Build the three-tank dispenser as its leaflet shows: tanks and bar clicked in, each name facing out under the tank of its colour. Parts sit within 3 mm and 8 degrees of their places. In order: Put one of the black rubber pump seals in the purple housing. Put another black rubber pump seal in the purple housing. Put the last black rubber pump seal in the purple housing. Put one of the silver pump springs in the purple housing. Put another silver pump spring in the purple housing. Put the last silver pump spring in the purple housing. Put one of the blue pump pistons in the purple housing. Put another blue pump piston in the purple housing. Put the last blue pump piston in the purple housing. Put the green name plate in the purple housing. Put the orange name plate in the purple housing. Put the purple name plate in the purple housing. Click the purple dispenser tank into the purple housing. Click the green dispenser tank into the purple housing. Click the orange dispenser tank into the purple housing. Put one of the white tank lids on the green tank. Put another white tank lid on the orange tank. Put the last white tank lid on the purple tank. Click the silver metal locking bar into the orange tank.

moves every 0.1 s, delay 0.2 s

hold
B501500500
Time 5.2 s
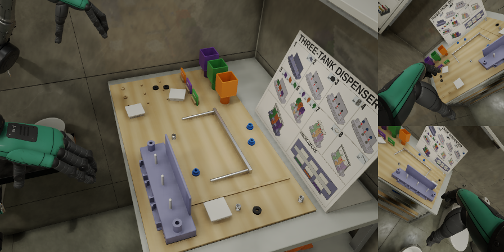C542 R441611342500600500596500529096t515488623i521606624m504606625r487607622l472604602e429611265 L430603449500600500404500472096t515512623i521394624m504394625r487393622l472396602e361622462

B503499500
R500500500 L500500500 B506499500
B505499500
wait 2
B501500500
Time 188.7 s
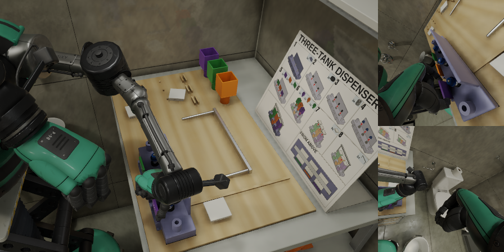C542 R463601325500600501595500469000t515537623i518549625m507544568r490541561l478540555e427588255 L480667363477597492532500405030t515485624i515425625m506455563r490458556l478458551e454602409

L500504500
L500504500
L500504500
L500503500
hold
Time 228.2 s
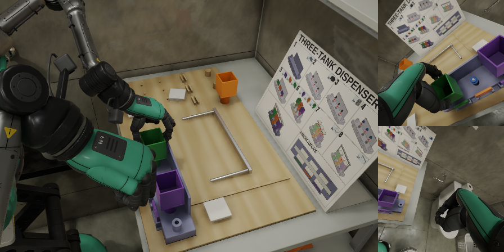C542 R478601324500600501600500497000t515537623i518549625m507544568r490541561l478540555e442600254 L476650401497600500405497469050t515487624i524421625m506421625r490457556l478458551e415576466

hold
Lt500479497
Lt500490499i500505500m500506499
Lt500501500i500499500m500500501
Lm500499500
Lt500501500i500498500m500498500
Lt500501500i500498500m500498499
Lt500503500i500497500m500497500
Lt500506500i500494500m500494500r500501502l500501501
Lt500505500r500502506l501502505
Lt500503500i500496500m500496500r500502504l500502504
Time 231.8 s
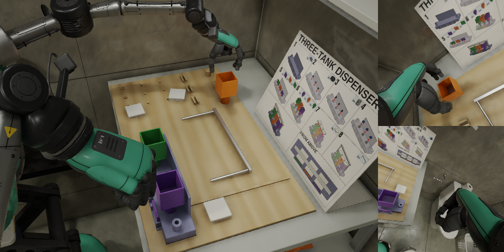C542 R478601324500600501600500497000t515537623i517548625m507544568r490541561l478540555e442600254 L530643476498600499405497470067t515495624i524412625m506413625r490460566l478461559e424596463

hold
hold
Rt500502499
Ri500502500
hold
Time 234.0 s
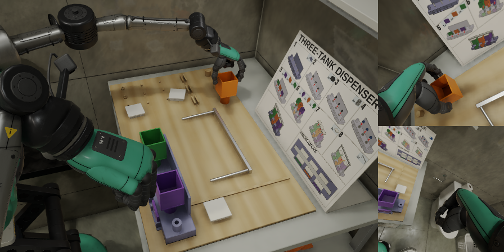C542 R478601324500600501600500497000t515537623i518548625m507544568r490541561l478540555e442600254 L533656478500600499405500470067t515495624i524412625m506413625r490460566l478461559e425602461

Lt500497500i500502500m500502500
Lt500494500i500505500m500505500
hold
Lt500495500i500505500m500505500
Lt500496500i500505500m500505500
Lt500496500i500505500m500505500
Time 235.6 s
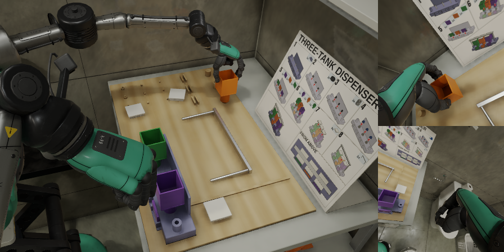C542 R478601324500600501600500497000t515537623i518548625m507544568r490541561l478540555e442600254 L533654478500600499405500470051t515487624i524421626m506421625r490460561l479460556e425601462

L490465482
L483468469l500499498e481472518
L478476458r499499498l500499498e478472517
L474482452500500500500
L474483450
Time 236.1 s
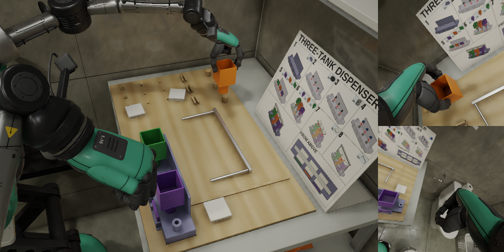C542 R478601324500600501600500497000t515537623i518548625m507544568r490541561l478540555e442600254 L528640469501600499405500470050t515487624i524421625m506421625r490459558l478459553e421593466

L474484450t502477496r500498499l500499499
L474483450e489479501
L474483451
L474482450
L474484450
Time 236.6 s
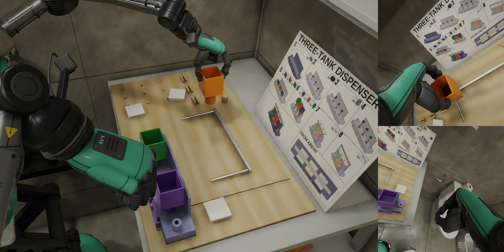C542 R479601324500600501600500497000t515537623i518548625m507544568r490541561l478540555e442600254 L515632445501600499405501470050t515487624i524421625m506421625r490457556l478458551e413582471

L474483450499500500500
L474484451e500482488
L474483450e501482486
L474483450e503481482
L474483450
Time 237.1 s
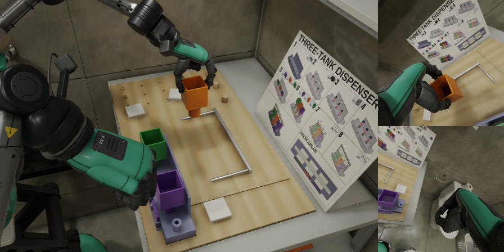C542 R478601324500600501600500497000t515537623i518548625m507544568r490541561l478540555e442599254 L502624421501600499405501469050t515487624i524421625m506421625r490457556l478458551e411573468

L474486451
L475490452
L477499455
L479509459e509492478
L483521467e509496481
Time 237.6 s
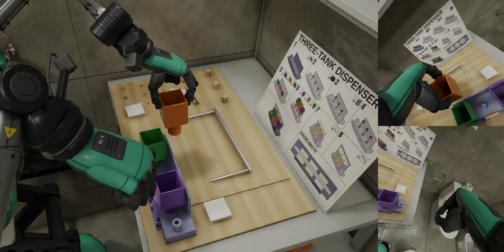C542 R478601324500600501600500497000t515537623i518548625m507544568r490541561l478540555e442600254 L489617396500600499405500469050t515487624i524421625m506421625r490457556l478458551e413565459

L487529475
L492534485
L496534491
L498531496t503477496
L499525498
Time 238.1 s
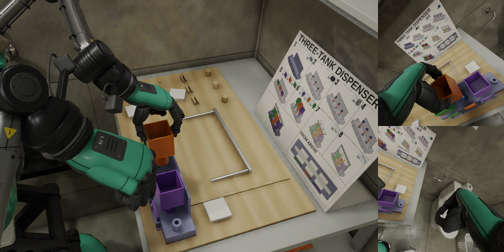C542 R478601324500600501600500497000t515537623i518548625m507544568r490541561l478540555e442600254 L483630383500600499405500469050t515487624i524421625m506421625r490457556l478458551e418565450

L500515500e503503498
hold
hold
hold
L499501501
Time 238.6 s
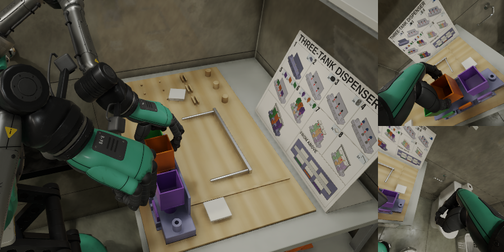C542 R478601324500600501600500497000t515537623i518548625m507544568r490541561l478540555e442600254 L482638382500600499405500469050t516487625i524421625m506421625r490457556l478458551e421568449

L500503501
L500505500
L500505500500500501500
L500505500
L500505500501500501500
L500505500501500501500
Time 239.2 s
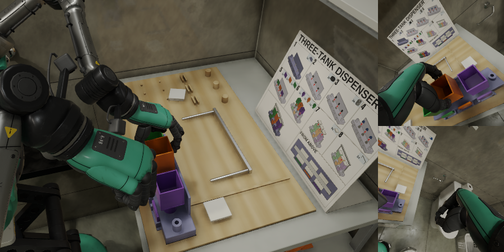C542 R478601324500600501600500497000t515537623i518549625m507544568r490541561l478540555e442600254 L482640382499600499405499469050t516487625i524421625m506421625r490457556l478458551e421568449

L500505500
L500505500
L500505500
L500505500
L499506500
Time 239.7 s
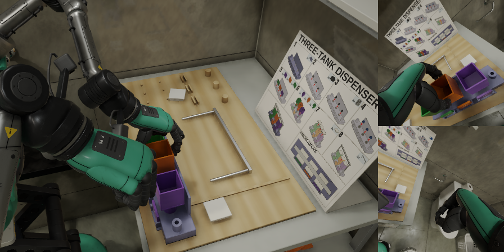C542 R478601324500600501600500497000t515537623i518549625m507544568r490541561l478540555e442600254 L483643383498600500405498469050t516487625i524421625m506421625r490457556l478458551e422570448

Ri500501500 L499506500
L500506500
Rt501503500 L500505500
L500505500t501477496
L500505500
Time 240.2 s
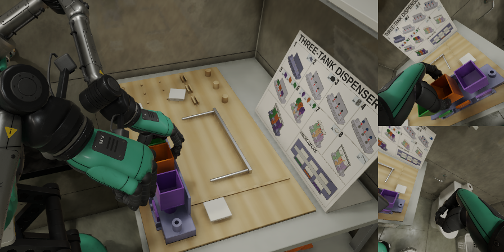C542 R478601324500600501600500497000t515537623i518548625m507544568r490541561l478540555e442600254 L482646383498600500405498469050t516487624i524421625m506421625r490457556l478458551e423571448

L500505500
L500505500
Rt500503499 L500506500
L500506500
L499506500e501500498
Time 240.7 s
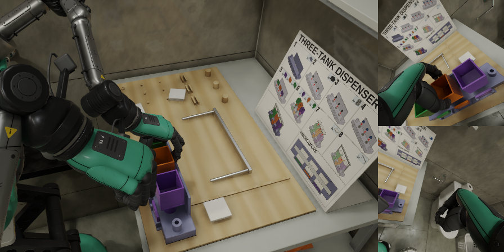C542 R478601324500600501600500497000t515537623i518548625m507544568r490541561l478540555e442600254 L483649383498600500405498469050t516487624i524421625m506421625r490457556l478458551e424572448

L499505501e500498498
L500499500e500500500
Le501503501
hold
hold
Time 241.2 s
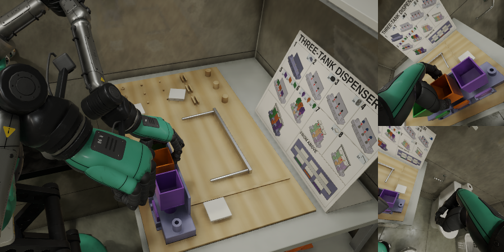C542 R478601324500600501600500497000t515537623i518548625m507544568r490541561l478540555e442600254 L482650383498600500405498469050t515487624i524421625m506421625r490457556l478458551e424572448

Ri500502500
hold
L500500500t501483497i500508499m499508498
Lt500494500i500503500m500503500
Lt500501500i500499500m500499500
Lt500501500
Lt500501500i500498500m500498500
Lt500502500i500497500m500497500
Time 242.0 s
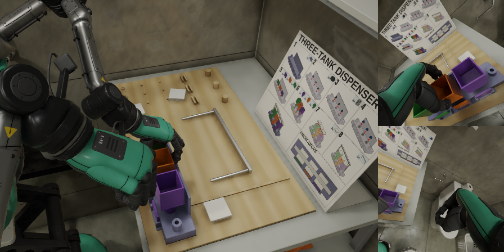C542 R478601324500600501600500497000t515537623i518548625m507544568r490541561l478540555e442600254 L482650383498600500405498469054t515489624i524420625m506420626r490457556l478458551e424573448

Lt500505500i500494500m500494500r500501501l500501501
Lt500506500i500494500m500493500r500501502l501502504
Lt500504500m500495500r500502506l500501503
Lr500501504l501502505
L500498500r500501507l500500503
L500493500r500501505l500500503
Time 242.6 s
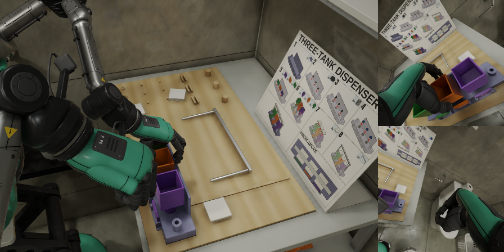C542 R478601324500600501600500497000t515537623i518548625m507544568r490541561l478540555e442600254 L482650383498600500405498469067t515495625i524413625m506412626r490459560l478459554e424573448

L500486501r500501503l500500502
L500476502t500499500r500500502
L500467505500498500500r500500501
L500463517500494500500l501500501e486485509
Rt500502499i499502500 L502466530500490500500e482486516
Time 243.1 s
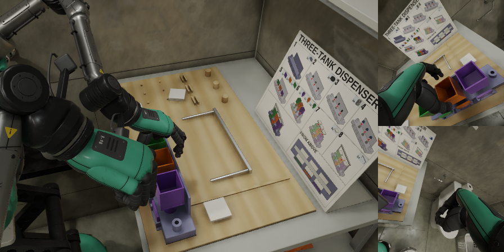C542 R478601324500600501600500497000t515537623i518548625m507544568r490541561l478540555e442600254 L483643383498600500405498469067t515495624i524413625m506412626r490460565l478460558e423571449

L503481543500486500500e483492519
Ri500503500 L504499551500484501500l500501501e486500521
L504512554500483500500
L505517553501483500500
L504519552501483500500
